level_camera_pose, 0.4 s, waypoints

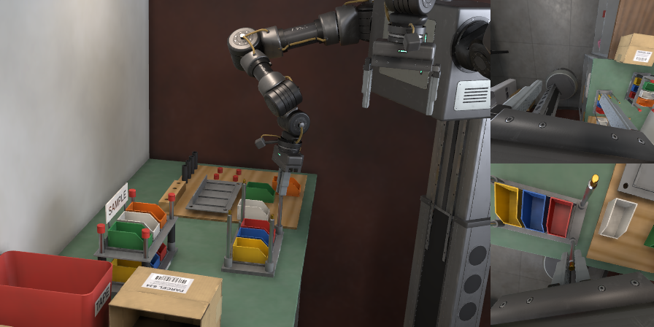R 136 690 1785, -10 99 -3, -31 -1 95, 11. L 307 293 1239, 0 100 0, -95 0 32, 110. Base. Camera 840, 1 33 95, 100 -4 0
R534673696490599497469499595011 L577573560500600500405500532110 B500500500

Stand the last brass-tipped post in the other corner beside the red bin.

R534675696489599496469500595000
